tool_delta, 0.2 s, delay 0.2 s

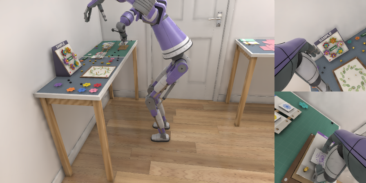R -170 502 1955, -3 100 1, 18 0 98, 22, tips 16 21 107, 17 72 108, 6 45 63, -10 43 56. L -268 166 1286, 0 100 0, 99 0 -16, 96, tips 15 12 123, 21 -106 124, 4 -106 125, -13 -107 122. Base. Camera 1346, -2 48 88, 100 5 0

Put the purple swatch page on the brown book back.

R499499511500500500485t502507498i501493499m500500500r500500500 L500500501500500500500 B500500500
